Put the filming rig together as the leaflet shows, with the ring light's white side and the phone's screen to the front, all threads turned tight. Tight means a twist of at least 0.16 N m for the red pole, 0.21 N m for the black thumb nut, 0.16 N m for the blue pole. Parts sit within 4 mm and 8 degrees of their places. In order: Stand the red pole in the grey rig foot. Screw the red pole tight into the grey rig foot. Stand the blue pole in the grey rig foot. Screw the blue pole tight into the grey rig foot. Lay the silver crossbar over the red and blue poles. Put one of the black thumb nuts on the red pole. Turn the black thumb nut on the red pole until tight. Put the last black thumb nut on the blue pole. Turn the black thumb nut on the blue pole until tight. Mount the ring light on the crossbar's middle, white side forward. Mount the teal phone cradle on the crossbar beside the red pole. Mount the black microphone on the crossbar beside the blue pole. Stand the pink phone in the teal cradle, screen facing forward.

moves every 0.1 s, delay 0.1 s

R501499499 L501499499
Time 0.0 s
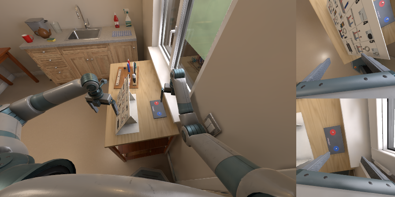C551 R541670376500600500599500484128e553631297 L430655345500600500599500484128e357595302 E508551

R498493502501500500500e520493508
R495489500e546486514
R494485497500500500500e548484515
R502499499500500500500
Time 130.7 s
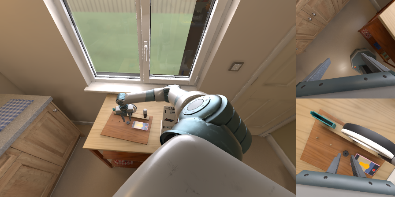C547 R454703377500600500599500513041e536614367 L364657233500600500564500576128e364596148 E449547

R502502500
hold
hold
hold
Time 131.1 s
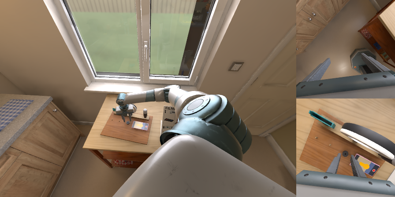C547 R454704377500600500599500513041e536614367 L364657233500600500565500576128e364596148 E449547

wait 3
R501507500
R501516500
R500526500
R500529500501500500500
R500523500
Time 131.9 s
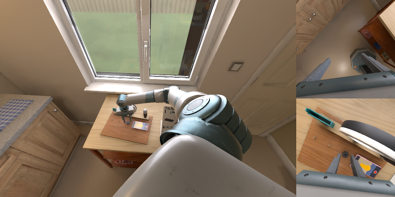C547 R454710377500600499599500513041e534617365 L364657233500600500565500576128e364596148 E449547

R500515499
hold
hold
hold
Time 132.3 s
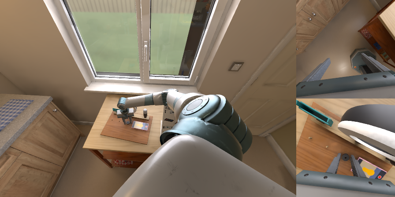C547 R454715377501600500599499513041e533619363 L364657233500600500565500576128e364596148 E449547

R501499500500500500460
hold
hold
hold
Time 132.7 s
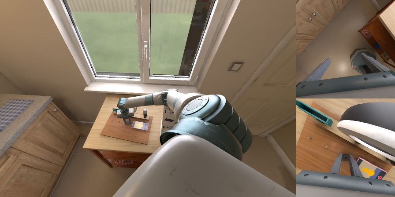C547 R454715377501600500599499513028e533619363 L364657233500600500564500576128e364596148 E449547

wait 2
R501487499
R501473499
R504454501500499501500
R509442502500497500500e516473518
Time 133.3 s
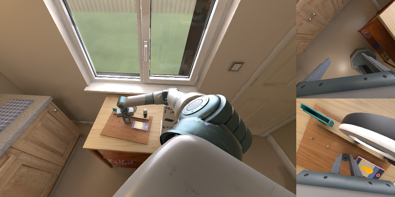C547 R454708377500600501599500513028e535616365 L364657233500600500565500576128e364596148 E449547

R516435505500493500500e522467521
R524435507500489500500e526463521
R534440510499485500500
R542445513499481500500
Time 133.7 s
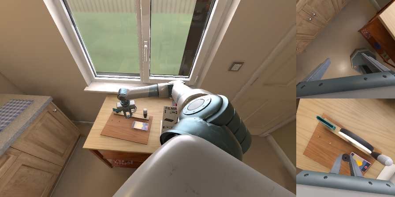C547 R460688380500600501597500523028e545605372 L364657233500600500564500576128e364596148 E449547

R551454516499476499500
R556461518500473499500
R561470520500471499500
R563476520500470500500
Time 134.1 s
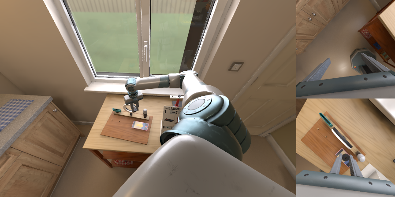C547 R478674385500600501587500550028e561591374 L363657233500600500564500576128e363596148 E449547

R566481521499469500500
R566483521499469500500
R567485521500469499500
R567486521500469499500
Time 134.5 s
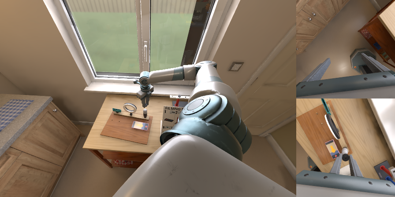C547 R499668392499600500564500577028e579576372 L363657233500600500564500576128e363596148 E449547

R567488521500468499500
R567489522500468500500
R567491522500468500500
R567492522501468500500
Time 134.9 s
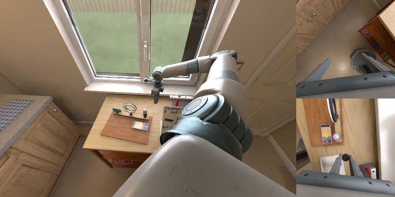C547 R521665399500600500533500595028e591561367 L363657233500600500564500576128e363596148 E449547

R567494522501468500500
R567495522501467500500
R568497522500467500500
R568499521500467499500
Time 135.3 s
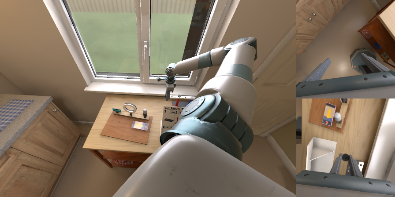C547 R543664406499600500496500600028e598548362 L363657233500600500564500576128e363596148 E449547

R568501521500468499500
R567502521501468499500
R568503522501468500500e508492493
R567504522501467500500
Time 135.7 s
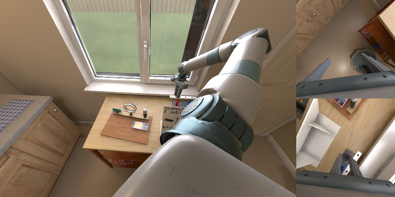C547 R565665413500600500461500592028e601541359 L363657233500600500565500576128e363596148 E449547

R568504522500467500500
R567505521500467500500
R567505521500467499500
R564506520501468499500
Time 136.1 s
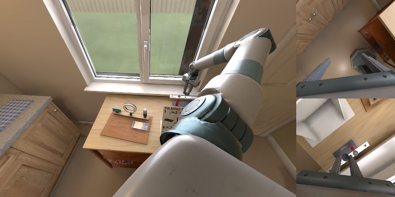C547 R587667420499600499430500572028e602543358 L363657233500600500564500576128e363596148 E449547

R553514517501474499500
R539522511501481500500
R521522506501489500500
R510514502
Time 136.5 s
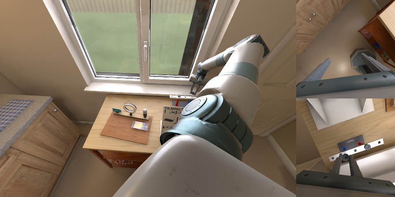C547 R602673424499600500415499553028e600550360 L363657233500600500564500576128e363596148 E449547

hold
hold
R500499498
hold
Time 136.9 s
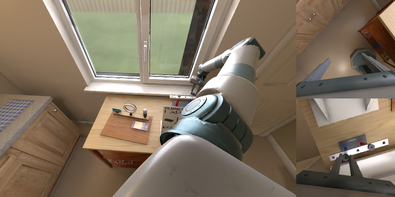C547 R603674424500600500414500551028e600551360 L363657233500600500564500576128e363596148 E449547

hold
hold
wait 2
R499498498
R499498498
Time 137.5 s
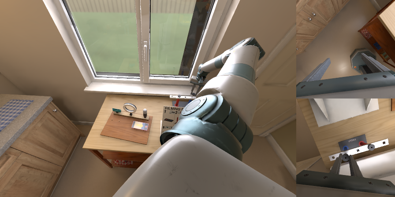C547 R603675424500600500414500551028e600551360 L363657233500600500565500576128e363596148 E449547

hold
hold
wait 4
R500502499500491500500
R500506499500482500500
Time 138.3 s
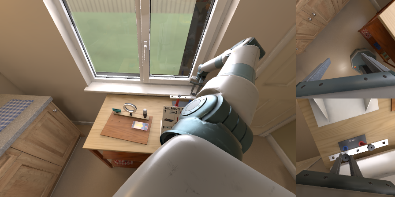C547 R603675424500600500413500550028e600551360 L363657233500600500565500576128e363596148 E449547

R500510499500475500500
R500511499500475500500
R501511498500482499500
R501510498
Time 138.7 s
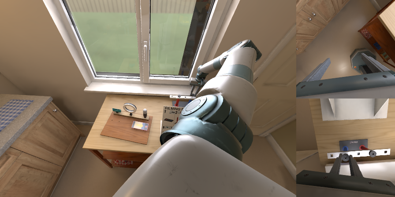C547 R603678425500600500403500525028e599554361 L363657233500600500564500576128e363596148 E449547

R501511498
R500510499500503500500
R500507499500523500500
R500504499500546500500
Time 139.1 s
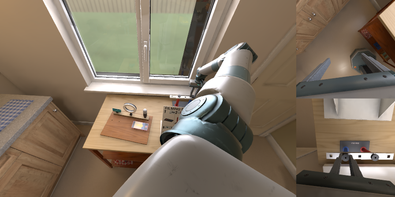C547 R603682424500600499404500528028e597557362 L363657233500600500565500576128e363596148 E449547

R500501499501564500500
R500500498500572500500
R500500498500574500500
R500500498500575500500
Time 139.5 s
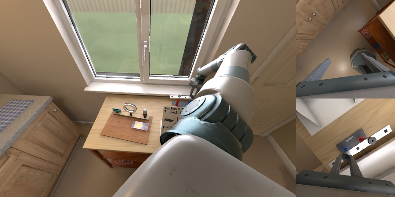C547 R603682425500600500450500586028e597557363 L363657233500600500564500576128e363596148 E449547

R500500498500575500500
R500500498500575500500
R500500498500575500500
R500500498499575500500
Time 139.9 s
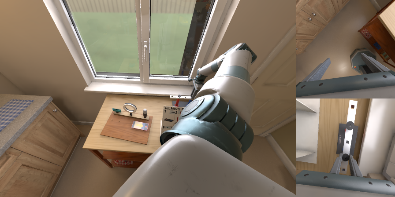C547 R603682425500600500532500595028e597556363 L363657233500600500564500576128e363596148 E449547

R500500498499575500500
R500500498499574500500
R500500498500574500500
R500500498500574500500
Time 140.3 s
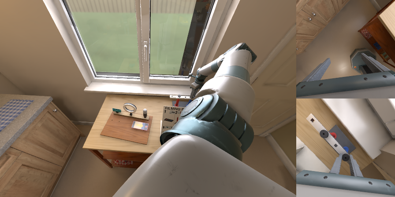C547 R603682425500600500592500539028e597556363 L363657233500600500565500576128e363596148 E449547

R500500498500575500500
R500500498500575500500
R500500498500575500500
R500500498500575501500
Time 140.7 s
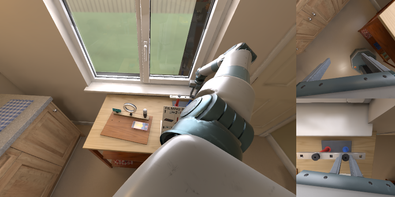C547 R603682425501600501590500457028e597556363 L363657233500600500565500576128e363596148 E449547

R500500498500575501500
R500500498500575501500
R500500498500574500500
R500500498500574500500
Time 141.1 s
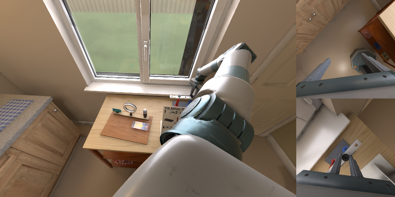C547 R603682425501600500527500404028e597556363 L363657233500600500565500576128e363596148 E449547

R500500499500574500500
R500500499500575500500
R500500499500575500500
R500500498501575500500
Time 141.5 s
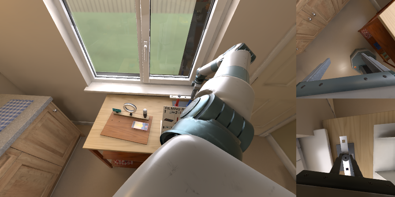C547 R603682425501600499446500416028e597557363 L363657233500600500565500576128e363596148 E449547

R500500498501574500500
R500500498501558500500
R500500499500535500500
hold
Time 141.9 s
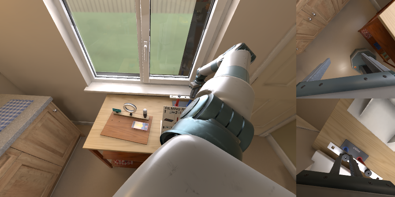C547 R603682425500600500404500471028e597557363 L363657233500600500564500576128e363596148 E449547

hold
hold
hold
R500500498500499500510
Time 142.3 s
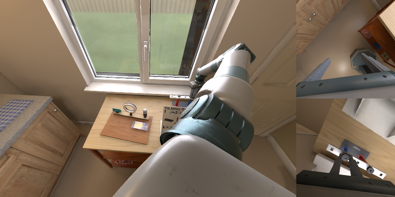C547 R603682425500600499403500474028e597557363 L363657233500600500564500576128e363596148 E449547

R500500498501494500509
R500500498501474500500
R501498499501452500500
R501498498500435500500
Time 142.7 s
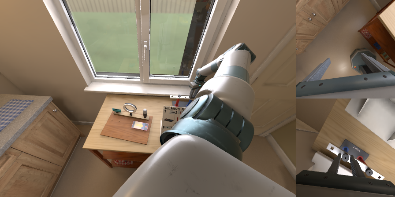C547 R603683424500600500412500453037e597557363 L363657233500600500565500576128e363596148 E449547

R501498499500429500500
R500498499500427500500
R500498499500427500500
R500498498500426500500
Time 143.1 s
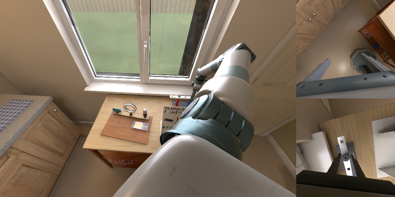C547 R603683425500600500474500404037e597557363 L363657233500600500564500576128e363596148 E449547

R500498498500426500500
R500498498500426500500
R500498499500426500500
R500498499500426500500
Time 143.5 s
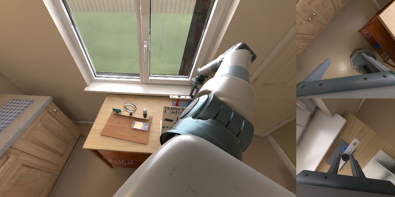C547 R603683424500600500554500416037e597556363 L363657233500600500565500576128e363596148 E449547

R500499499500426500500
R500499498500427500500
R500499498500427500500
R501498498500426500500
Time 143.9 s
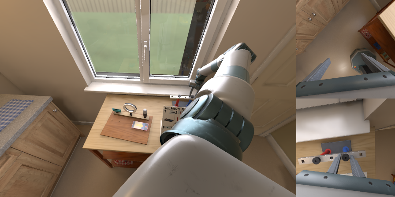C547 R603683424500600500599500484037e597556363 L363657233500600500564500576128e363596148 E449547

R501498499500426500500
R501498499500426500500
R500498499500426500500
R500499498500426500500
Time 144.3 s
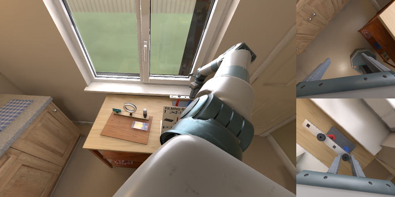C547 R603682424500600500578500563037e597556363 L363657233500600500564500576128e363596148 E449547

R500499498500426500500
R500499498500426500500
R500499499500426500500
R500498499501429500500
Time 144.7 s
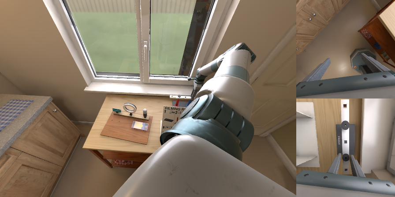C547 R603682424500600499505501600037e597557363 L363657233500600500565500576128e363596148 E449547

R500498499501447500500
R501498499500471500463
R501499498500508500500
R500499498500540500500
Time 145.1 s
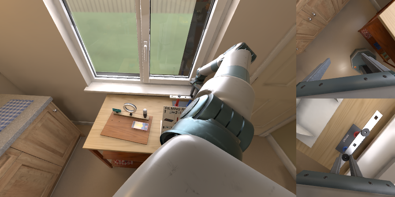C547 R603682425500600500463500593028e597556363 L363657233500600500565500576128e363596148 E449547

R500499498500562500500
R500499498500572500500
R500499498500574500500
R500499498500575500500
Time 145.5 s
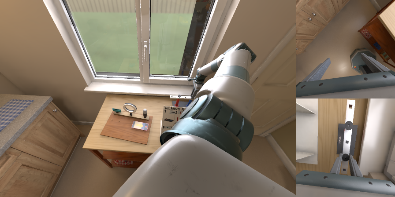C547 R603682424500600500535500594028e597556363 L363657233500600500565500576128e363596148 E449547

R500499498500575500500
R500499498500575500500
R500499498500575500500
R500499498500575500500
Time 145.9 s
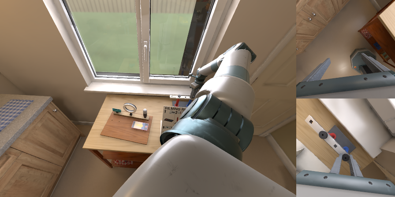C547 R603682424500600500594500535028e597556363 L363657233500600500565500576128e363596148 E449547

R500499498500575500500
R500499498500575500500
R500499498500574500500
R500499498500574500500
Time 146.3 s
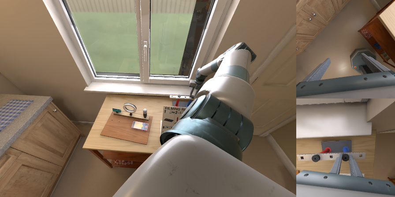C547 R603682424500600500588500453028e597556363 L363657233500600500564500576128e363596148 E449547

R500499498500574500500
R500499498500575500500
R500499498500575500500
R500499498500575500500
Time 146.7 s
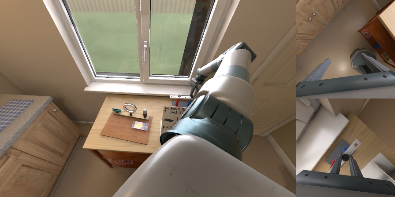C547 R603682424500600500523500403028e597556363 L363657233500600500564500576128e363596148 E449547

R500499498500575500500
R500499498500575500500
R500499498500575500500
R500499498500575500500
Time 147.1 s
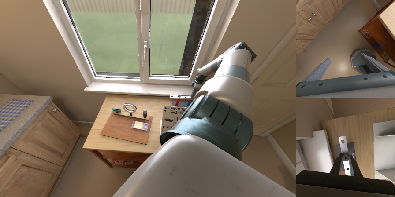C547 R603683424500600500442500419028e597556363 L363657233500600500564500576128e363596148 E449547

R500499498500573500500
R500499498500556500500
R500499498500533500500
hold
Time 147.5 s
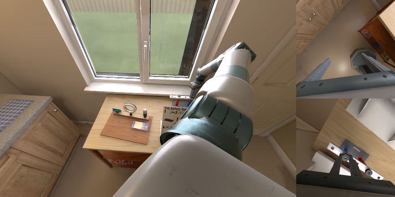C547 R603683424500600500404501473028e597556363 L363657233500600500564500576128e363596148 E449547

hold
hold
hold
R500499499500499500510
R500499499500494500509
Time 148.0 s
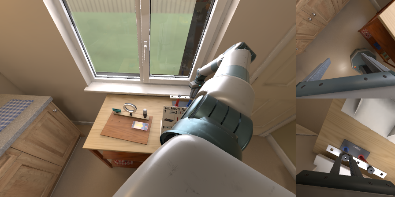C547 R603683424500600500403501476029e597556363 L363657233500600500565500576128e363596148 E449547

R500499499500474500500
R500498499500452500500
R500499498500436500500
R501499499500429500500
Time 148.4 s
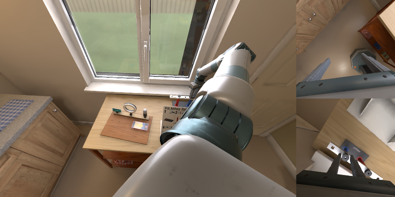C547 R603683424500600500416500447037e596556363 L363657233500600500565500576128e363596148 E449547

R501499499500427500500
R501498499500426500500
R500498498500426500500
R500498498500426500500
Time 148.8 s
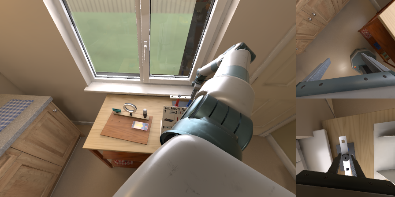C547 R603683424500600500482500402037e597556363 L363657233500600500564500576128e363596148 E449547

R500498499500426500500
R500499499500425500500
R500499499500425500500
R500499498500426500500
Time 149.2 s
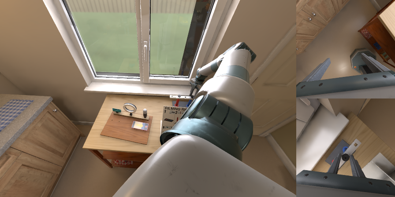C547 R603683425500600500562500421037e597556363 L363657233500600500564500576128e363596148 E449547

R500498498500426500500
R500498498500426500500
R500498499500426500500
R501499499500426500500
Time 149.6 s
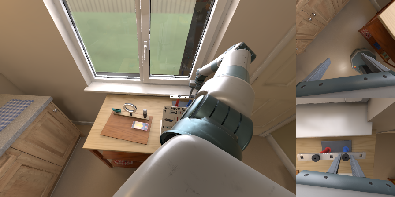C547 R603683424500600500600500494037e597556363 L363657233500600500565500576128e363596148 E449547

R501499499500426500500
R501499498500426500500
R500499498500426500500
R500499498500426500500
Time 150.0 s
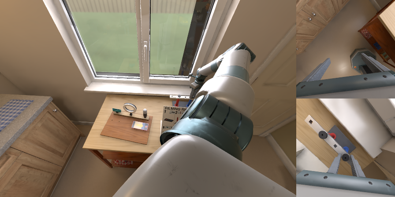C547 R603683424500600500571500570037e596557363 L363657233500600500564500576128e363596148 E449547

R500498498500426500500
R500498499501426500500
R500498499501428500500
R500499499500446500500
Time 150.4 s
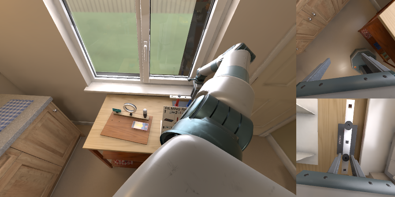C547 R603683424500600500495500600037e597556363 L363657233500600500565500576128e363596148 E449547

R501499498500470500463
R501499498500508500500
R501499498500540500500
R500499498500562500500
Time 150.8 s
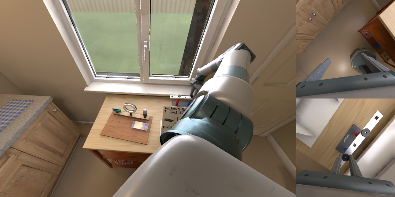C547 R603683424500600500468500595027e597556363 L363657233500600500564500576128e363596148 E449547

R500499498500572500500
R500499498500574500500
R500499498500575500500
R500499498500575500500
